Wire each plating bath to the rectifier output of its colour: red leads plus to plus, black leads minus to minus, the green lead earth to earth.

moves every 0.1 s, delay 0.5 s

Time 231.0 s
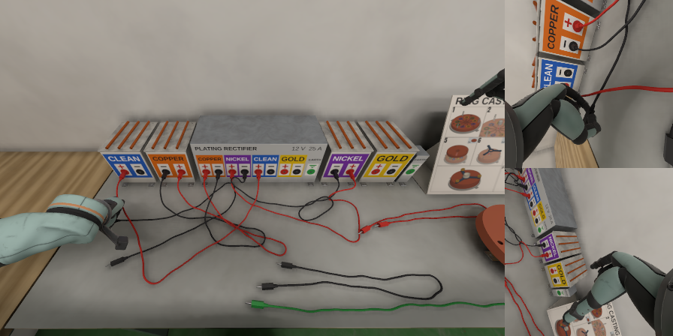C546 R602540323527596511464500593061t513489603i513589604m505537563e628522235 L408613317453588500487493401001t516470589i515452591m505462552e367556248 E500534

L500498511498530501500
L500499511498530502500
L500499511498529502500
L500499511498529502500
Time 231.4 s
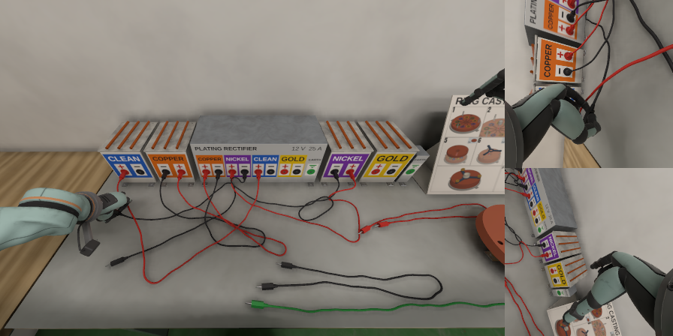C546 R602540323527596511464500593061t513489603i513589604m505537563e628522235 L408612322456588515449489414000t516470589i515451591m505462553e366550245 E500534

L500499511499530502500
L501499510499528502500
L501499507499522502500
L500499505500515502500
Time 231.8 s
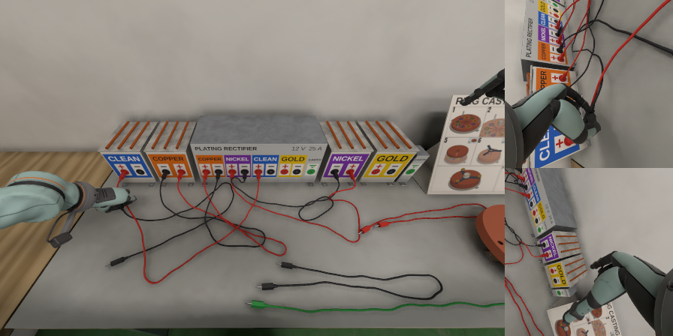C546 R602540323527596511464500593061t513489603i513589604m505537563e628522235 L409612327464589530417485446000t516469590i515451591m505462553e366547245 E500534

L500499502500508501500t503476483i506523481
Lt502479486i505521485m500500499
Lt501483490i504517489m500499498
Lt500487493i503514492
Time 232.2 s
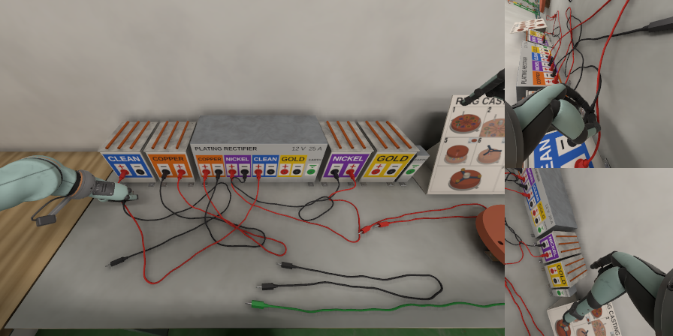C546 R602540323527596511464500593061t513489603i513589604m505537563e628522234 L409612333477589540403481486000t516469590i515451591m505462553e367551250 E500534

hold
Lt500487493m500501501
hold
L500499500500501500500
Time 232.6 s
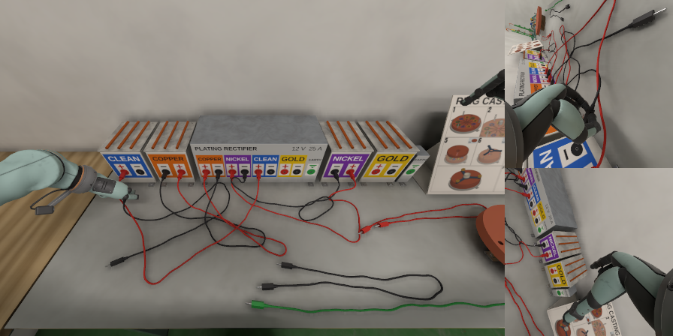C546 R602540323527596511464500593061t513489603i513589604m505537563e628522234 L409613335482589543402480501000t517469590i515451592m505462553e368554252 E500534

L499500509498503500500
L499501518496505501500
L499502523495506501500
L499502524495506500500t501484491i503516490
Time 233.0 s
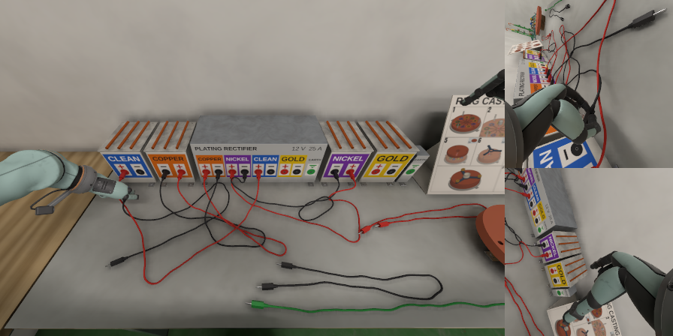C546 R602540323527596511464500593061t513489603i513589604m505537563e628522234 L409613335482589543402480500001t516470590i515451592m505461551e368554252 E500534

L500501520496505500500t502481489i504518488
L500499514498503501500t502479486i504520485
L500498509499501501500i504520486
L500498507t501483490i503516489
